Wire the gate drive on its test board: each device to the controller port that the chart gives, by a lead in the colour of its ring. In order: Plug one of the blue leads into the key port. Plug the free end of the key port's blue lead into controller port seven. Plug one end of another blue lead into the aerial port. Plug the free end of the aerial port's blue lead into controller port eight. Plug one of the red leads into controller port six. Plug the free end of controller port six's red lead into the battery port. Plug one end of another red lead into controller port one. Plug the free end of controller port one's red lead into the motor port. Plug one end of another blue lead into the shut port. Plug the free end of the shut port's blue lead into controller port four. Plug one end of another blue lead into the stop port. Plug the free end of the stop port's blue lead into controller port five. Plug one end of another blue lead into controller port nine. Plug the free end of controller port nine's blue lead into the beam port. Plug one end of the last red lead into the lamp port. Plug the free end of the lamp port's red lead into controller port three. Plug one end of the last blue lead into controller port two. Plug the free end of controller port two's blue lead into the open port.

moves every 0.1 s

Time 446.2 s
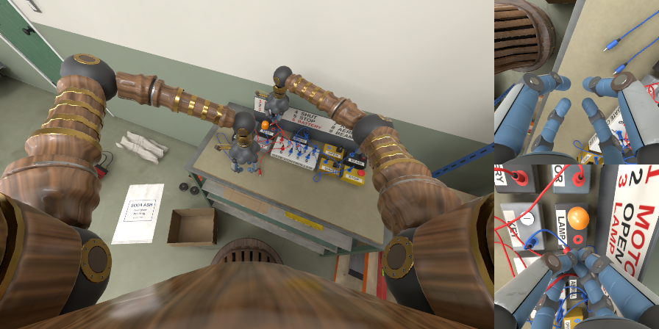C560 R537686433500599512593496537000t500495679i508505682m496507676r488495679e597608339 L497683352501600499429501570034t500527679i526500679m500473679r474500679e402570349 E500560

R497470494
R498477495
R499486496
R499494498
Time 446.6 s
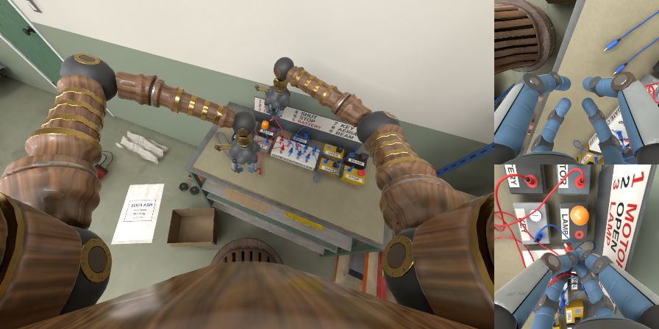C560 R536678431500599512593496537000t500495679i508505682m496507676r488495679e600605339 L497683352501600499429501570034t500527679i526500679m500473679r474500679e402570349 E500560

R500498499
hold
hold
hold
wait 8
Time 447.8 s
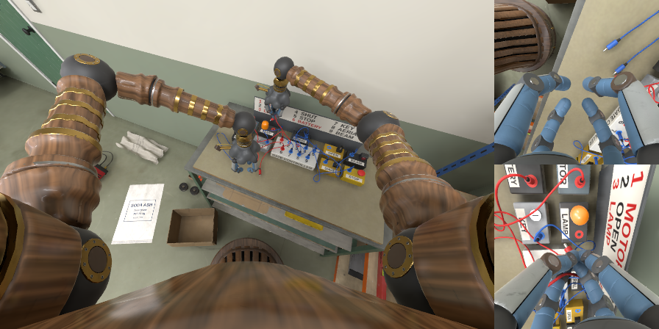C560 R536678432500599511593496537000t500495679i508505682m496507676r488495679e599605339 L497683352501600499429501570034t500527679i526500679m500473679r474500679e402570349 E500560

hold
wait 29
R501495493e502496501
R502489486
R505481476
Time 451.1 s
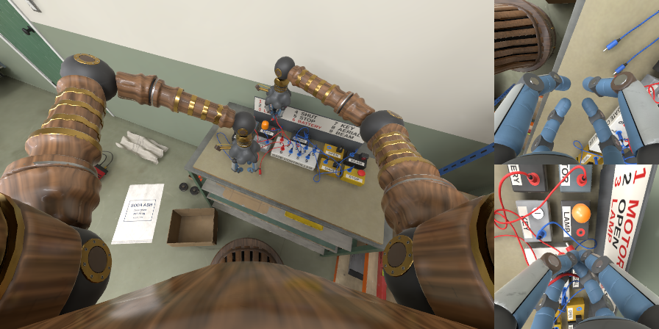C560 R537676429500599512593495537000t500495679i508505682m496507676r488495679e603604338 L497683352501600499429501570034t500527679i526500679m500473679r474500679e402570348 E500560

R507474467
R508469460499499500500e526496488
R509467457498497500500e526493488
R510469455498497500500e525495486
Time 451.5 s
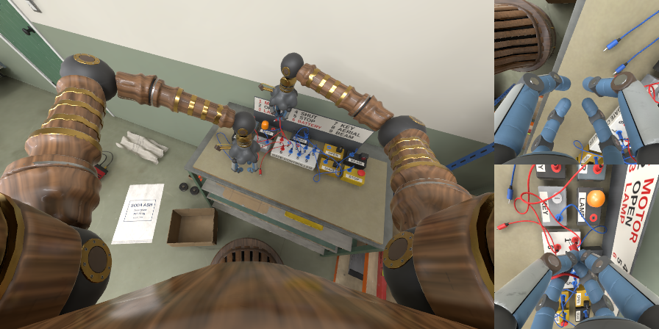C560 R540664413500599512592495539000t500495679i508505682m496507676r488495679e615604332 L497683352501600499429501570034t500527679i526500679m500473679r474500679e401570349 E500560

R511473453498497499500e524497485
R513480451497496499500e524501482
R515486449497495499500e524504479
R516493448497495500500e529493478
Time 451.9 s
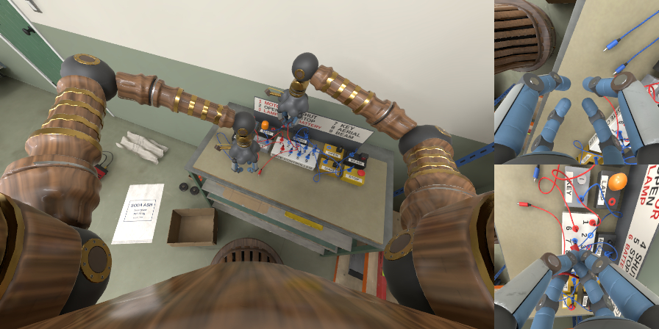C560 R545656395500599511590495543000t500495679i508505682m496507676r488495679e628604322 L497684352501600499429501570034t500527679i526500679m500473679r474500679e401570349 E500560

R518500448496495500500e531487477
R520506448496495499500e528495473
R520510448497495499500e525505469
R519511449497495500500e523509466
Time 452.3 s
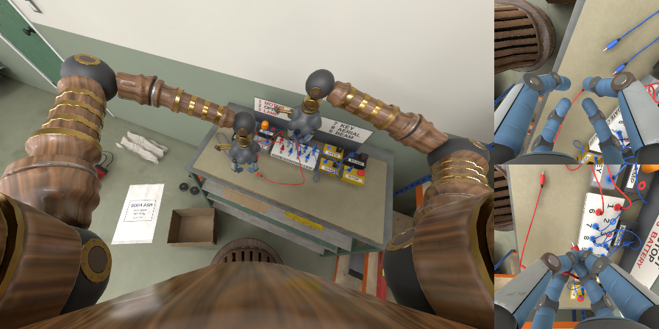C560 R555657371500600508586496551000t500495679i508505682m496507676r488495679e641602309 L497683353501600499429501570034t500527679i526500679m500473679r474500679e401570349 E500560

R519512450497495500500e520509465
R518517452497495499500e519510463
R517524455497495499500e516511463
R514534462497495500500e511513466
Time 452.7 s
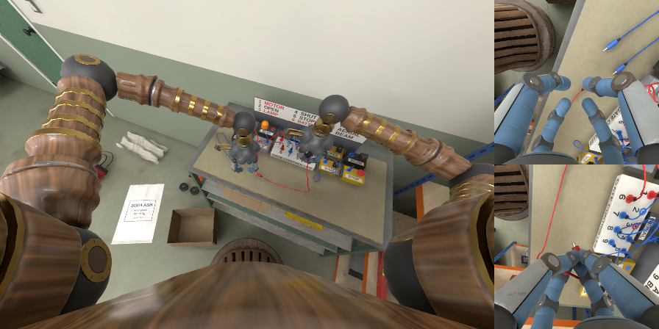C560 R563665350500600505582497557000t500495679i508505682m496507676r488495679e651607292 L497684353501600499429501570034t500527679i526500679m500473679r474500679e401570349 E500560

R512542471497495500500
R508548482497495499500
R504551491498496499500e496516488
R502553496499496500500e493519490
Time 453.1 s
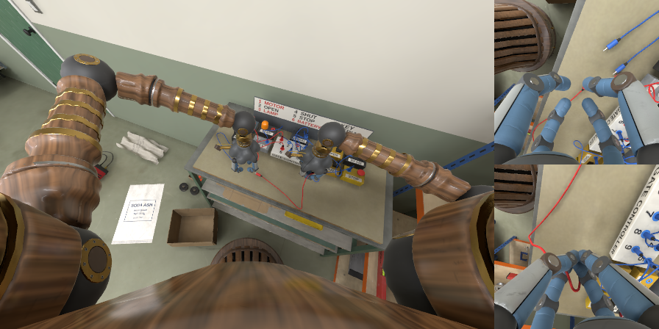C560 R567686342500600502578499563000t500495679i508505682m496507676r488495679e652614281 L496684353501600499429501570034t500527679i526500679m500473679r474500679e401570349 E500560

R501552498499496500500e490525488
R501546498499497500500
R501539497
R501531498500499500500t500532475i450495458m504462468r545505463
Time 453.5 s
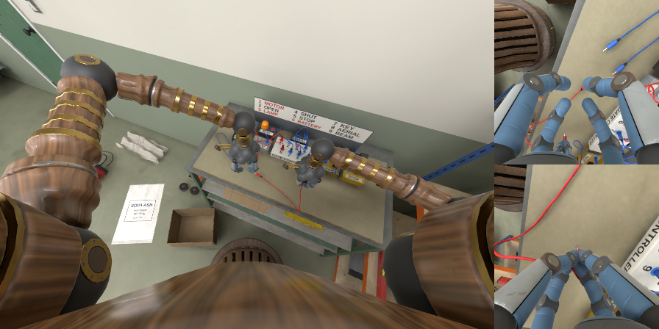C560 R568707341500600500575500566000t500495679i508505682m496507676r488495679e648623276 L497684353501600499429501570034t500527679i526500679m500473679r474500679e401570349 E500560

R501524499t500529479i454495464m504466473r541505468
R500515499t500524483i461495472m504473480r534505475
R499508499t500518488i469495480m504480487r527504483
R499503498t500517489i470495482m504481488r526505484
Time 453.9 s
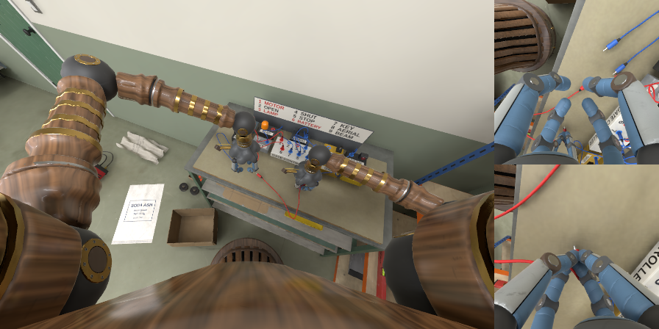C560 R568715341500600500574500567000t500495680i509505682m496508676r487495680e647626275 L497684353501600499429501570034t500527679i526500679m500473679r474500679e401570349 E500560

Rt500519487i468495479m504479486r528505482
R499499499t500523485i462495474m504474482r533505477
Rt500526482i458495469m504470478r537505473
Rt500529479i454495464m504467473r541505468
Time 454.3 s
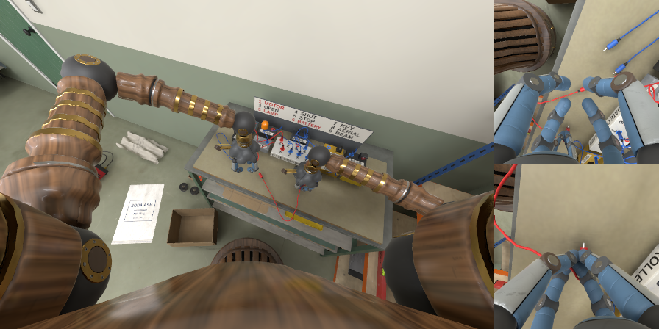C560 R568715341500600500574500567000t500495680i509505683m496507676r487495680e647626275 L497684353501600499429501570034t500527679i526500679m500473679r474500679e401570349 E500560

Rt500532476i450495459m504463469r544505464
Rt500534473i447495454m504460465r548505459
hold
Ri448495455m505461466r547505460
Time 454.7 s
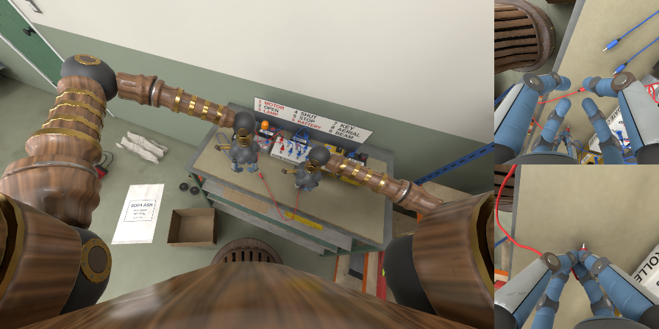C560 R568715341500600500574500567000t500495679i508505682m495507676r488495680e647626275 L497684353501600499429501570034t500527679i526500679m500473679r474500679e401570349 E500560

Rt500529479i455495465m505467474r540505468
Rt500523484i463495473m505474481r533505476
Rt500517489i471495482m505482488r526505484
Rt500520487i468495479m505478486r529505481
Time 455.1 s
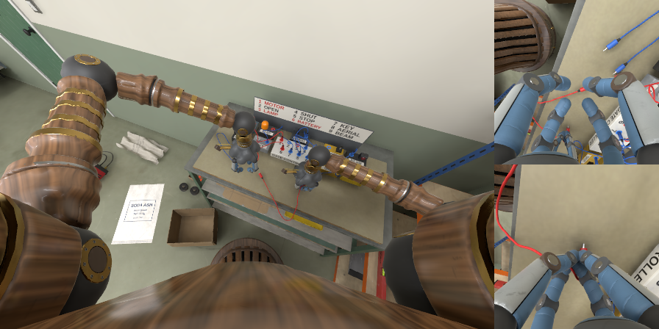C560 R568715341500600500574500567000t500495679i508505682m495507676r487495680e647626275 L497684353501600499429501570034t500527679i526500679m500473679r474500679e401570349 E500560

Rt500523484i462495473m505474481r534505476
Rt500527481i457495468m505470477r538505471
Rt500530478i453495463m505466472r542505467
Rt500533475i450495458m505462468r546505462
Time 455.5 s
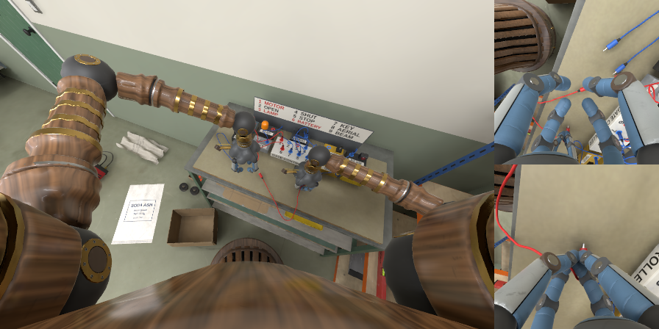C560 R568715341500600500574500567000t500495679i508505682m495507676r487495680e647626275 L497684353501600499429501570034t500527679i526500679m500473679r474500679e401570349 E500560

Rt500534473i448495454m505460465r548505459
Rt500531476i452494460m505464470r544505464
Rt500526482i459494469m505471478r537505472
Rt500515490i475494484m506487492r522505485
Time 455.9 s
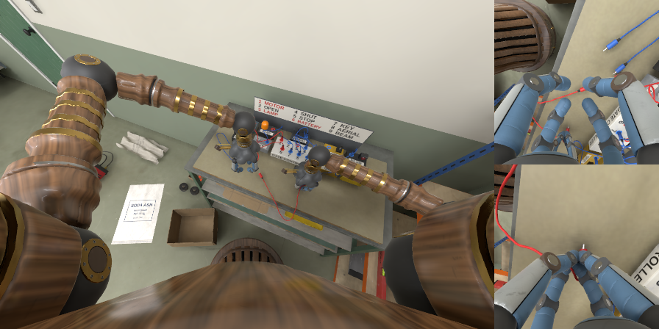C560 R568715341500600500574500567000t500495679i507506682m494507676r487495680e647626275 L497684353501600499429501570034t500527679i526500679m500473679r474500679e401570349 E500560

Rt500489501i508494502m506508501r492505501
Ri508494502r492505501
Rt500489501i508495502m505508501r492505501
Rt500488500i508498502m502508501r491502501
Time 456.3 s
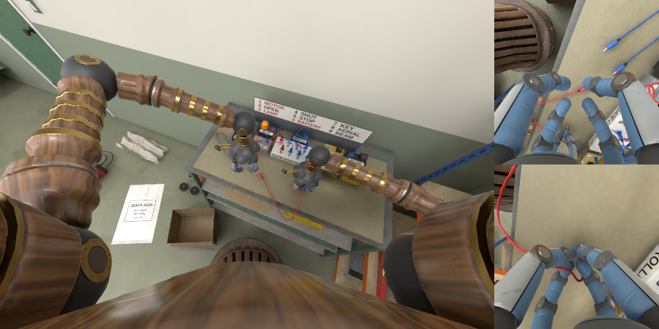C560 R568715341500600500574500567009t500485680i515500684m500513676r480500681e647626275 L497684353501600499429501570034t500527679i526500679m500473679r474500679e401570349 E500560

Rt500488499i508500501m500508500r490500501
Rt500488499i508500501m500508500r489500502
Rt500488498i508500501m500508500r487500502
Rt500485500i508500501m500509500r487500502
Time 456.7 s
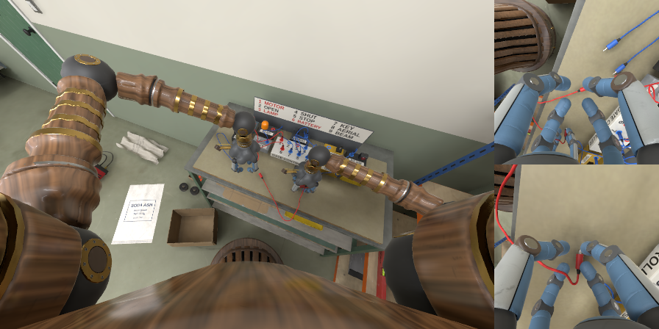C560 R568715341500600500574500567033t500470679i524500685m500522676r468500682e647626275 L497684353501600499429501570034t500527679i526500679m500473679r474500679e401570349 E500560

Ri508500501m500510501r486500502
Rt500492501i508500500m500511502r486500502
Rt500497500i508500500m500513502r486500501
Ri508500500m500511502r486500501
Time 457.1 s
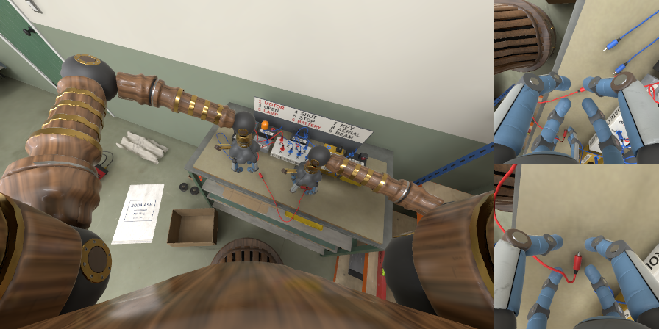C560 R568715341500600500574500567057t500458679i533500685m500535678r451500685e647626275 L497684353501600499429501570034t500527679i526500679m500473679r474500679e401570349 E500560

Ri508500499r486500500
Ri508500499r486500499
Ri508500499r486500499
Ri508500499m500501500r486500499
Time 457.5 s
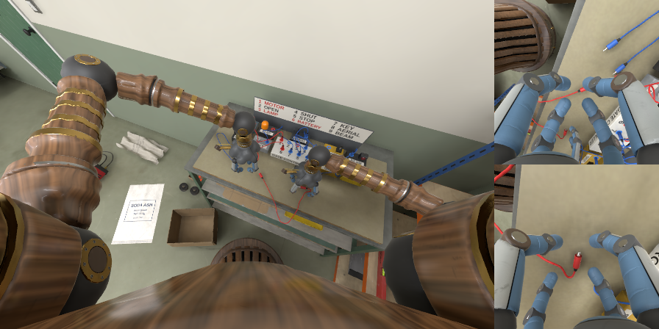C560 R568715341500600500574500567064t500458679i542500684m500541679r434500684e647626275 L497684353501600499429501570034t500527679i526500679m500473679r474500679e401570349 E500560

Ri507500498r485500498
Ri503500498r486500498
R499496500501500501500t500504500i493500495m500497500r486500495 L501502500500499500500
R498489501502499503500r496500496 L507507504500497500500
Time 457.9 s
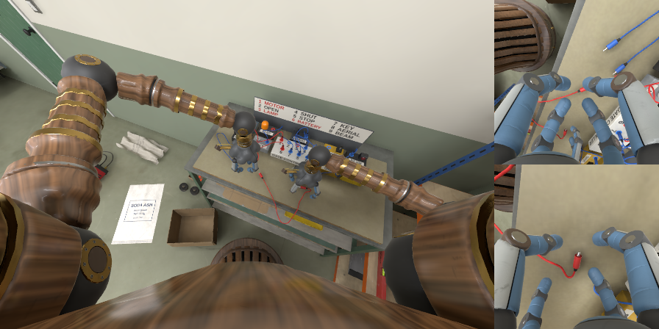C560 R568715341499600500574500567064t500458679i545500682m500542679r417500682e647626275 L497684353500600499428501570034t500527679i526500679m500473679r474500679e402571349 E500560

R496479506504496507500r502500497e509491494 L517515509500493500500
R492466514509492515500r509500499e515487482 L530526518501485500500
R489457521514488522500i499500500r511500500e517488467 L540534524501478500500
R487453525519486527500r512500500e514493456 L544538525501475500500
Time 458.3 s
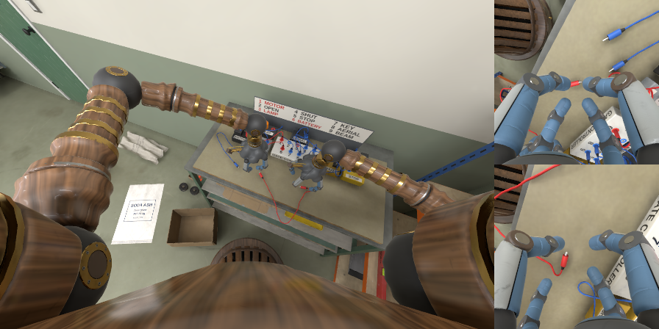C560 R566704346483598509568505573058t500461679i539500679m500539679r421500679e653621266 L507692359500600499418501557034t500527679i526500679m500473679r474500679e415581352 E500560

R486452527522486528500r512500500 L539534522501478500500
R486453527522488526500r512500500 L526524516501486500500
R486459525519491521500r512500500 L513513509502493499500
R489470518512495513500r512500500 L504505504
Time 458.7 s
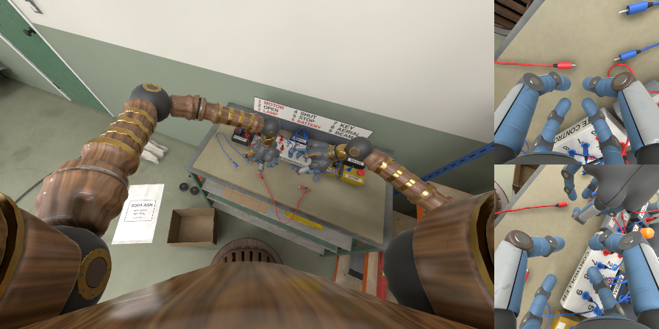C560 R557682360443576530549502587058t500461679i539500679m500539679r437500679e654622251 L521706368499600499405500532034t500527679i526500679m500473679r474500679e427592352 E500560

R492482510506498507500r512500500
R496492504503499503500r512500500
Rr512500500
Rr513500500
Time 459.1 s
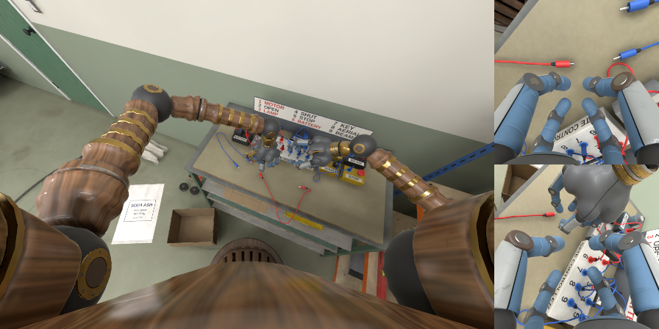C560 R556677363438571533547500588058t500461679i539500679m500539679r452500679e654623250 L522706369500600500405500532034t500527679i526500679m500473679r474500679e428592352 E500560

Rt500504499i494500498m500493498r505500498
Rt500499500i499500500m500499500r502500500 L498500498
Rt500499500i501500500m500501500r503500500 L495503497
Ri503500501 L491509495e498503499
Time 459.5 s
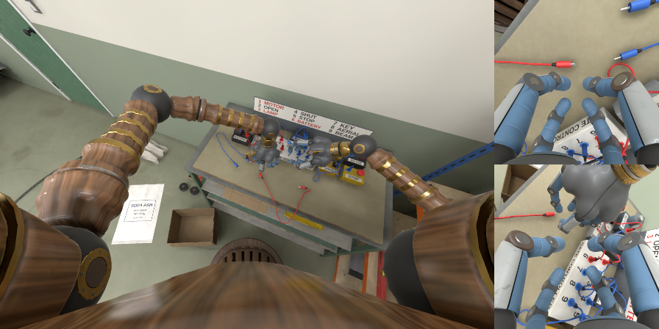C560 R556677363438571533547500588056t500462679i537500678m500537678r458500679e653623250 L521707368500600500405500532034t500527679i526500679m500473679r474500679e427592352 E500560

L486518492500499500500e495508497
L484525491e494515495
L489528492e498517495
L493524495
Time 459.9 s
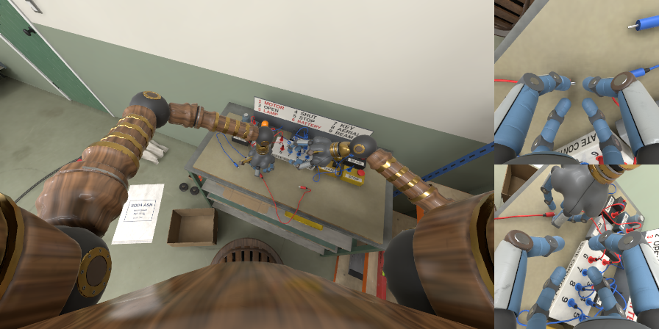C560 R556677363438571533547500588058t500461679i539500679m500539679r461500679e654623250 L516717365500600500405500531034t500527679i526500679m500473679r474500679e425597350 E500560

L497515498
L499506499
hold
hold
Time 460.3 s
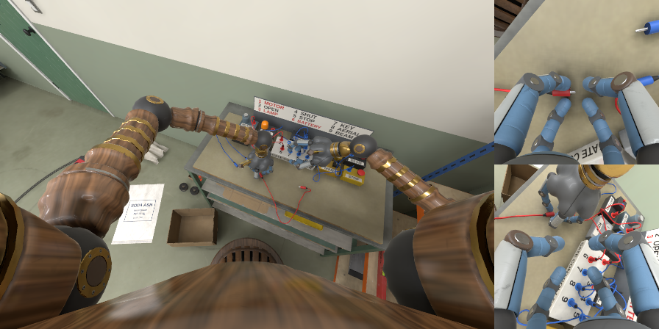C560 R556677363438571533547500588058t500461679i539500679m500539679r461500679e654623250 L516721365500600500405500531034t500527679i526500679m500473679r474500679e426600349 E500560

Lt500495500i495500500m500505500r505500500
Lt500490500i490500500m500510500r506500500
L499499499t500495500i494500500m500508500
Lt500494500i494500500m500506500r506500500
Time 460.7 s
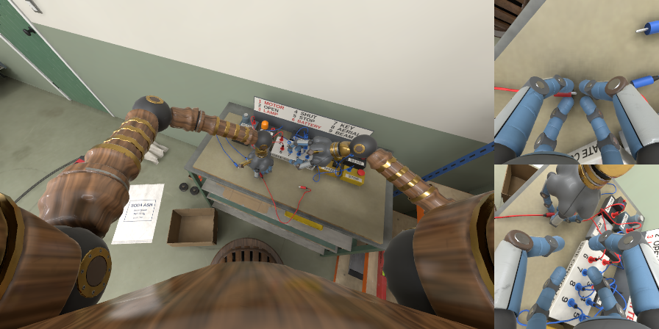C560 R556677363438571533547500588058t500461679i539500679m500539679r461500679e654623250 L516721365500600500405500531020t500519679i520501680m500480680r479500679e426599349 E500560

Lt500499499i497499499m500502499r502500499
Lt500495498i492499496m500507496r506500497
Lt500493496i487499493m501513493r510500494
Lt500491495i485499491m501516491r513500493
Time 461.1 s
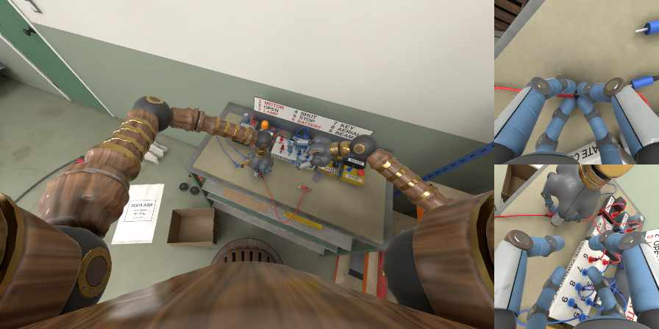C560 R556677363438571533547500588058t500461679i539500679m500539679r461500679e654623250 L516721365500600500405500531012t500514677i517503678m497483678r485500677e426600349 E500560

Lm503514492r509500494
Lm504511493
Lt500501500i494496496m504506496r499499500
Lt500508502i503497500m504497500r491499503
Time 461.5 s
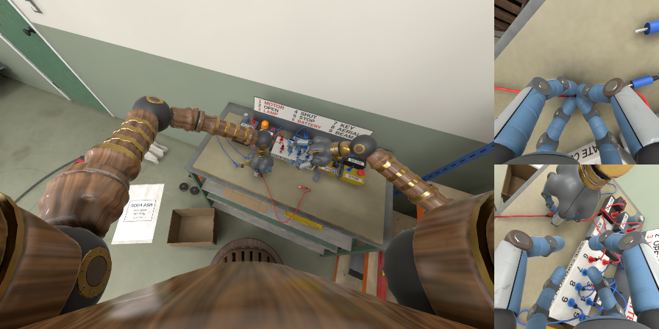C560 R556677363438571533547500588058t500461679i539500679m500539679r461500679e654623250 L516721365500600500405500531007t500512675i514503676m497486676r490501673e426599349 E500560

Lt500512504i509497503m504491503r486499506
Li510497503m503490503
Lt500506502i509497503m502491503
hold
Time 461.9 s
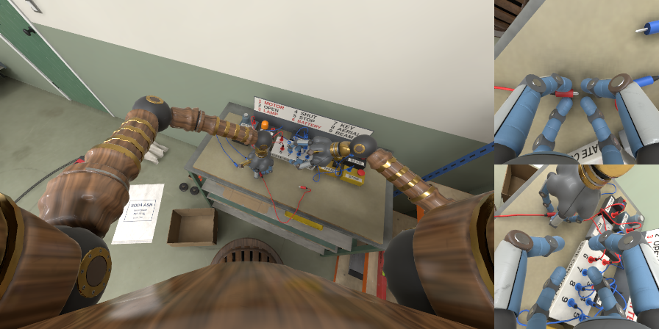C560 R556677363438571533547500588058t500461679i539500679m500539679r461500679e654623250 L516721365500600500405500531028t500523679i524500679m500476679r477500679e426599349 E500560

L499496499i501500500m500499500
L499494499
L499495499i499500499
Lm500501500
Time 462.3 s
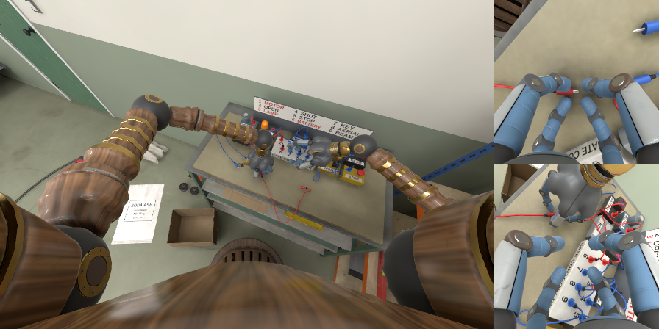C560 R556677363438571533547500588058t500461679i539500679m500539679r461500679e654623250 L516720365500600500405500531029t500524679i524500679m500475679r477500679e425599350 E500560

L499502499i499500500
L499506499
hold
hold
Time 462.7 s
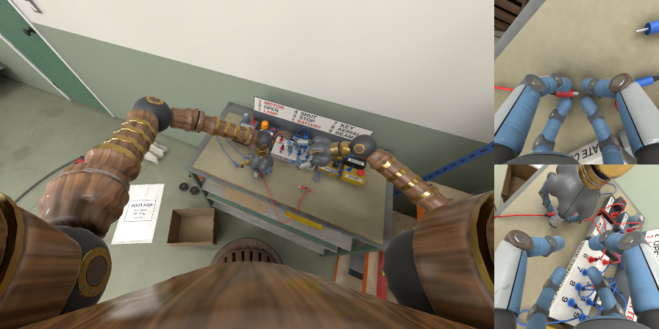C560 R556677363438571533547500588058t500461679i539500679m500539679r461500679e654623250 L516721365500600500405500531028t500524679i524500679m500476679r477500679e426600349 E500560

L499500499
hold
Lt500497500i497500500m500503500r503500500
Lt500495500i495500500m500505500r505500500
Lt500495500i495500500m500505500
Lt500495500i497500500m500503500r505500500
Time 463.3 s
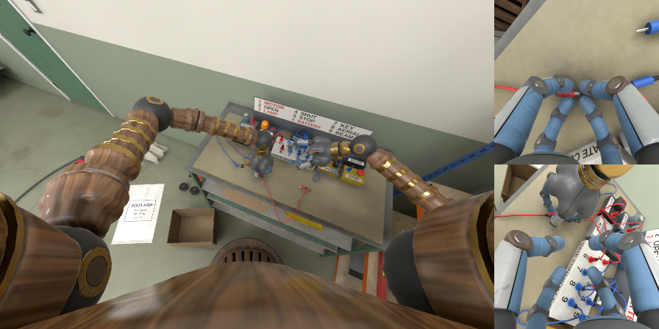C560 R556677363438571533547500588058t500461679i539500679m500539679r461500679e654623250 L516721365500600500405500531020t500519679i520500679m500480679r481500679e426600349 E500560

Lt500498499i496500498m500504498r503500498
Lt500496496i491499494m501509494r508500495
Lt500493495i486499492m501515492r512500493
Lm502513492r510500494
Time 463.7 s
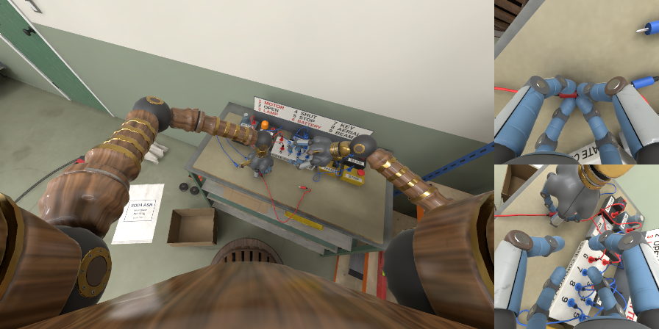C560 R556677363438571533547500588058t500461679i539500679m500539679r461500679e654623250 L516722365500600500405500531009t500513675i517503677m497484677r488500675e426600349 E500560

Lm503511494
Lt500498499i488496494
Lr505500497
hold
hold
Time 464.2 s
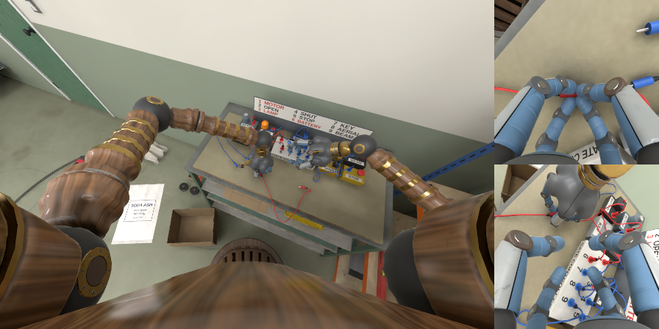C560 R556677363438571533547500588058t500461679i539500679m500539679r461500679e654623250 L516721365500600500405500531008t500512675i516503677m497485676r489500674e426600349 E500560

L499494499r505499497
L499486499499499499500
L500468500495492492500e475490499
L502452502489484483500e455493494
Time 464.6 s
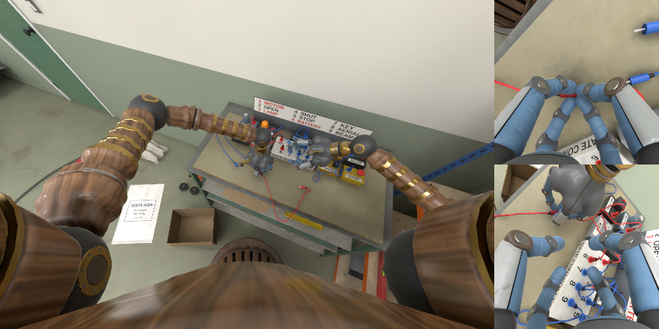C560 R556677363437571533547500588058t500461679i539500679m500539679r461500679e653623250 L516715365505600497404505527008t500512675i516503677m497485676r489500674e420597349 E500560

L509450506482478476500i489495493
L519458510476474472500
L530471516472474473500r504499498
L537483518472477476500t500498499i490497495m503510495r506500497
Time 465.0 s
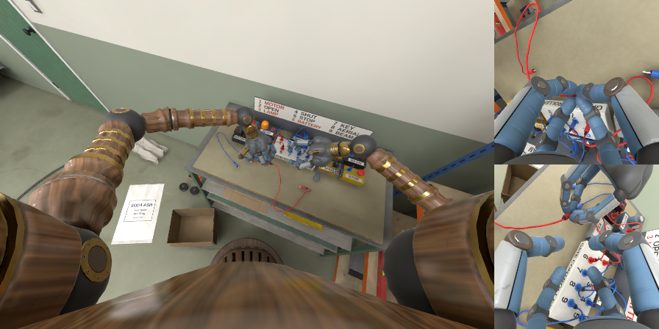C560 R556677363438571533547500588058t500461679i539500679m500539679r461500679e654623250 L526696369545586476411542484007t500511674i515503676m497485676r489500674e405608342 E500560

L533493514479484483500e518537487
L523498509488491490500
L512499503495496495500
hold
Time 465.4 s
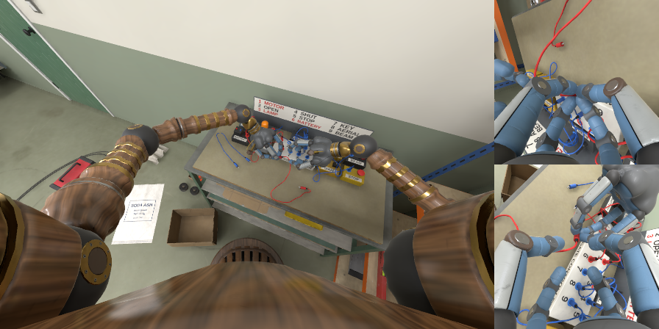C560 R556677363438571533547500588058t500461679i539500679m500539679r461500679e653623250 L537694373562571467422549461006t500511674i515503676m497486676r490501674e410618337 E500560

hold
hold
hold
hold
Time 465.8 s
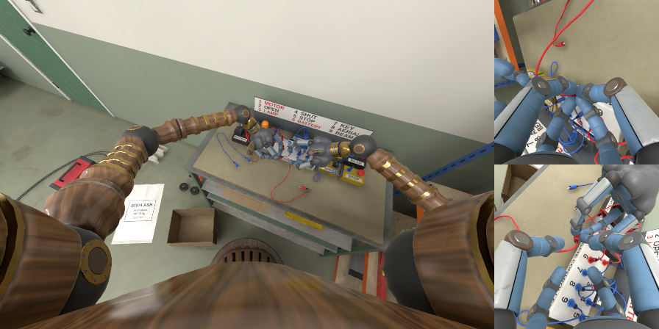C560 R556677363438571533547500588058t500461679i539500679m500539679r461500679e654623250 L537694373563571467423550461006t500511674i515503676m497486676r490501674e410619337 E500560

R500500499
hold
hold
hold
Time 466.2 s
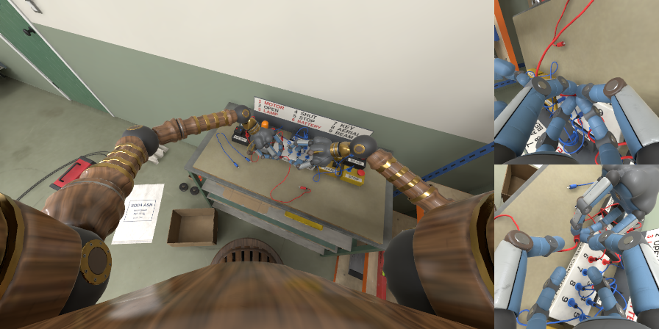C560 R556677363438571533547500588058t500461679i539500679m500539679r461500679e654623250 L537694373563571467423550461006t500511674i515503676m497486676r490501674e410619337 E500560

R495503501
R491509504500500501500
R484517507501499502500
R479524510501499503500e487517516
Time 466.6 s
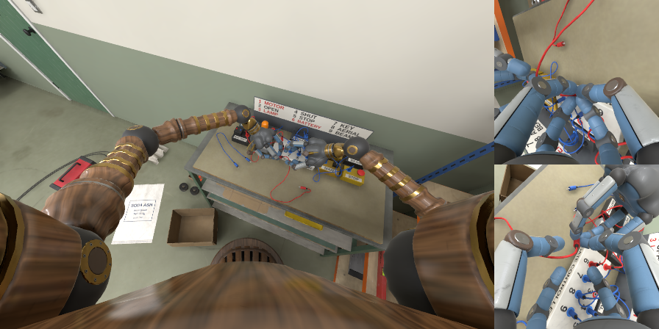C560 R551683366436569533546501589058t500461679i539500679m500539679r461500679e651627253 L537694373563571467423550461006t500511674i515503676m497486676r490501674e410619338 E500560

R477525511501499503500
R478522510
R484514506
R492507502
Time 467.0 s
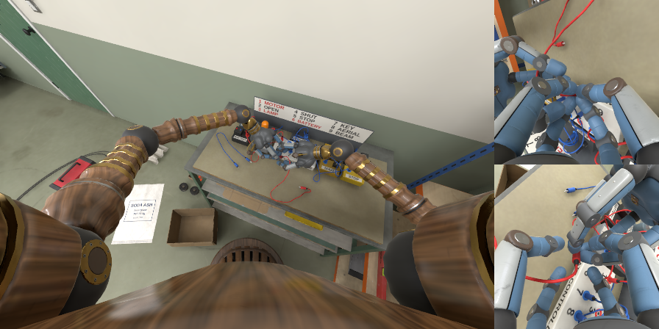C560 R544691369434568532545502589058t500461679i539500679m500539679r461500679e646633258 L537694373563571467423550461006t500511674i515503676m497486676r490501674e410618337 E500560

hold
hold
L499499499
hold
hold
